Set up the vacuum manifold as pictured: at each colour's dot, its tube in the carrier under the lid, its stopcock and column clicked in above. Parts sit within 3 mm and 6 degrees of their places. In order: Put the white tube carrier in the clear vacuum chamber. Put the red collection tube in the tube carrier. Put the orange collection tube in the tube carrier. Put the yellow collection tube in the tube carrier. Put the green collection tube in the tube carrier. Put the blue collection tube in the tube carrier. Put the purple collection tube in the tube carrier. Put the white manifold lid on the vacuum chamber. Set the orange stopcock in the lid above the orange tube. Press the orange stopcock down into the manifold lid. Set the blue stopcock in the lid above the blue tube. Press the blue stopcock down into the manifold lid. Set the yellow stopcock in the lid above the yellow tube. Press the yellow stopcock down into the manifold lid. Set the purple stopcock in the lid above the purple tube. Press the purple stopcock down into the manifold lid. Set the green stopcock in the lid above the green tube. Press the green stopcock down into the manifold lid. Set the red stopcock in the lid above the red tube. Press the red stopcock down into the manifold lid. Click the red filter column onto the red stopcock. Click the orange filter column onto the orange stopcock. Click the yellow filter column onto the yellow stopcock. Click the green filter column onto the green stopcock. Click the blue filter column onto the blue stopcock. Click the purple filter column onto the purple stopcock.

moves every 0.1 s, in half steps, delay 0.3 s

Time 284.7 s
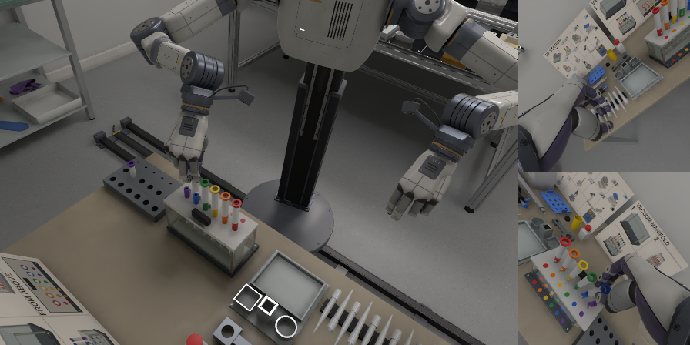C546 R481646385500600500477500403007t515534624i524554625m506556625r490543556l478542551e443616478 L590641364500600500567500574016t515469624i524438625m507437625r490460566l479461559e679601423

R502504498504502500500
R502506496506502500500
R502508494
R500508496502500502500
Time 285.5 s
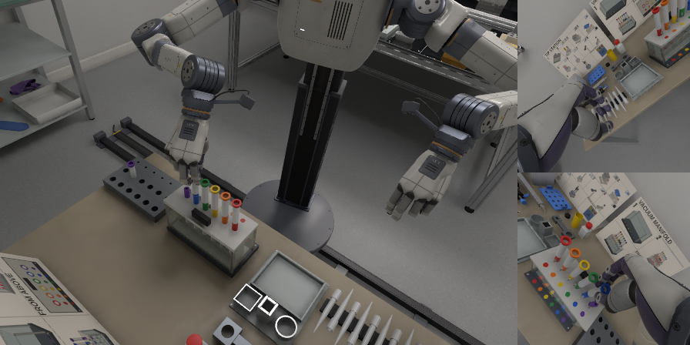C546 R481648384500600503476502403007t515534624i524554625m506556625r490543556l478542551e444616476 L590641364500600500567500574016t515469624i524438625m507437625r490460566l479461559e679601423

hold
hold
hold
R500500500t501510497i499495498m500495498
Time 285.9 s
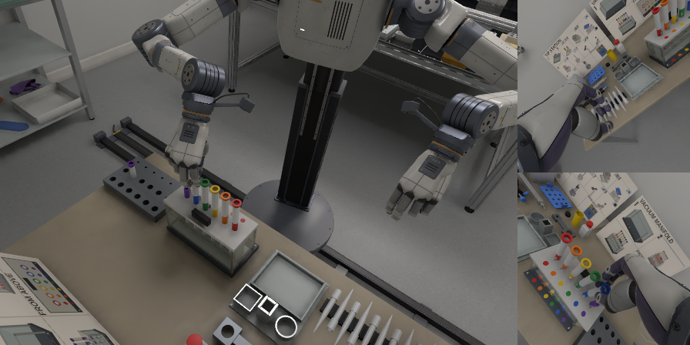C546 R481650384499600503476503403007t515534624i524554625m506556625r490543556l478542551e444617476 L590641364500600500567500574016t515469624i524438625m507437625r490460566l479461559e679601423

Rt500504499i500498499m500498499
R500498502t500499500i500501500m500501500
R500496504t500497500i500503500m500503500
R500488504t500495500i500505500m500505500
R500482502t500490500i500514500m500512500r500498504l501498502
R500470500t500494500i500512500l500498505
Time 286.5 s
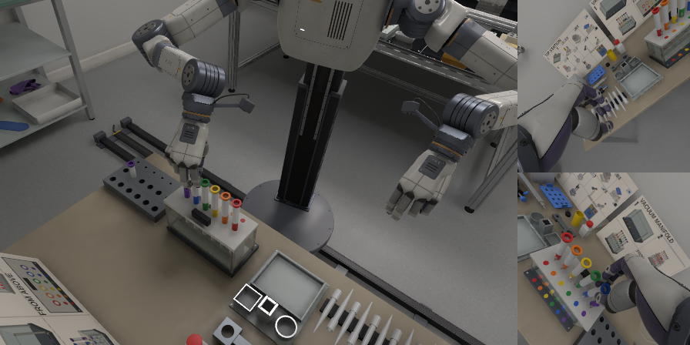C546 R481650384499600503476502403009t515533624i524555625m506557626r490543556l478542551e444617477 L590641364500600500567500574016t515469624i524438625m507437625r490460566l479461559e679601423

R500462502t500497500i500507500m500506500r500498507l500499504
R503468514t500501500r500500504l500499503
R506486529r500500504l500500502
R506502527
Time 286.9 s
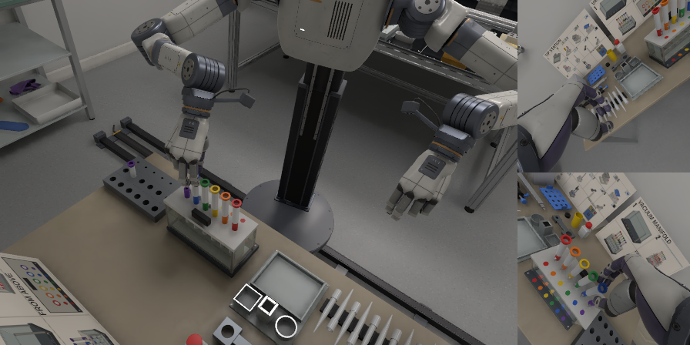C546 R481647385500600503476502403028t515524624i524567625m506568626r490541559l479540553e444616476 L590641364500600500567500574016t515469624i524438625m507437625r490460566l479461559e679601423

R503508516r500500502l500500502
R502514504r500500502
R500518498l501500502
R500522498r500499501
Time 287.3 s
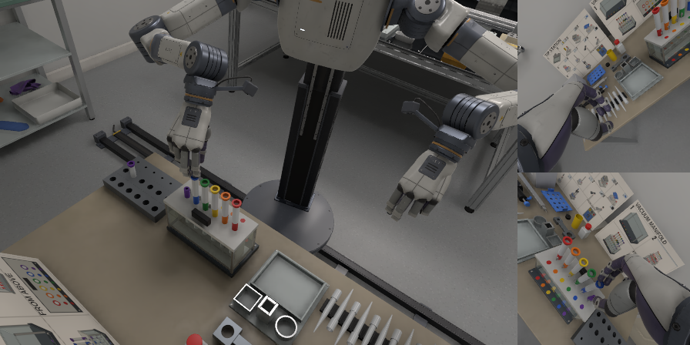C546 R482643389499600502476502403028t515525624i524568625m506569626r490541564l478540557e442615478 L590641364500600500567500574016t515469624i524438625m507437625r490460566l479461559e679601423

R498526500
R498526500i500502501
R498522500i500503501m501502501
R498514502506500498500m501503501
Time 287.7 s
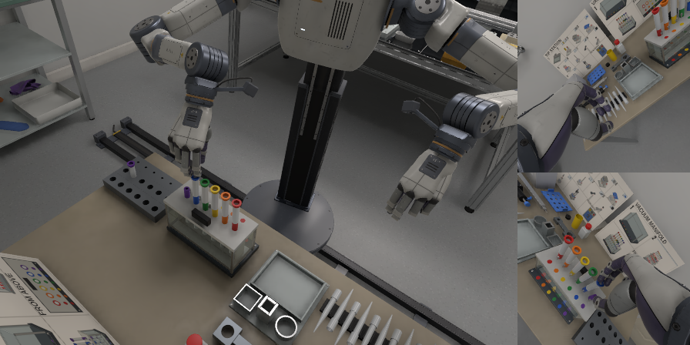C546 R483644389499600501476501403027t515525624i524567625m506567625r490541566l479539559e442616479 L591640364500600500567501574016t515469624i524438625m507437625r490460566l479461559e679601423

R498504504i500504501
R498496504i500505502m500503502
R500492502m500502501
R500492500
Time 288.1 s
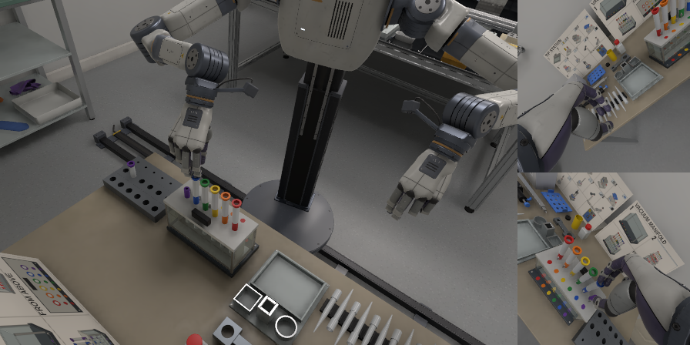C546 R483644389500600501476501403026t515525624i524566625m506567624r490540566l479540559e442616479 L591640364500600500567501574016t515469624i524438625m507437625r490460566l479461559e679601423

Ri500499499m500499499
Ri500497499
hold
R500500500
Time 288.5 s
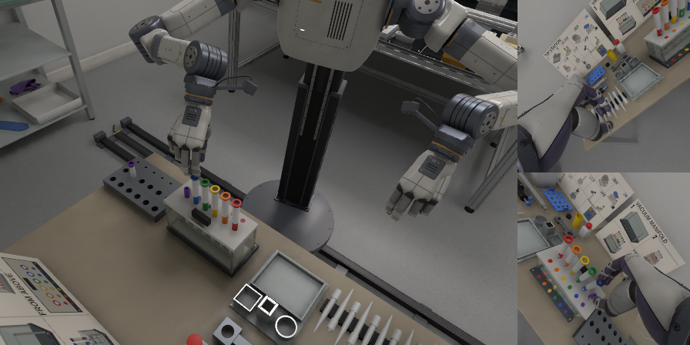C546 R482643390500600503476503403030t515525624i524571626m507570626r490540566l479540559e442615478 L590641364500600500567500574016t515469624i524438625m507437625r490460566l479461559e679601423

R489496507t500496500i500504500m500503500e489490511
R468488523i500504500
R443494537m500503500
R428512550
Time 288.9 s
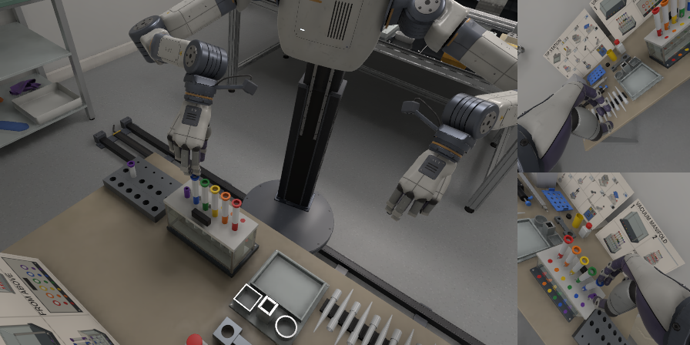C546 R482643390500600503476503403028t515525624i524568625m507569625r490540566l479540559e442615478 L590641364500600500567500574016t515469624i524438625m507437625r490460566l479461559e679601423

R421530554498500500500
R421540554
R422544552498498500500
R424546552
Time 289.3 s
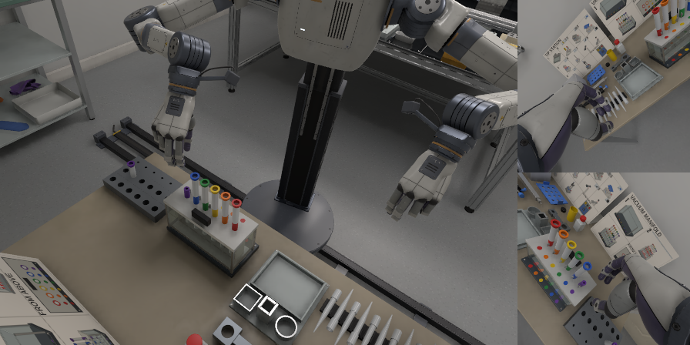C546 R471643398500600503476503403036t515522624i524572625m507572625r490540566l479540559e437613488 L590641364500600500567500574016t515469624i524438625m507437625r490460566l479461559e679601423

R426548552
R426550552
R428554550498500500500
R428556548
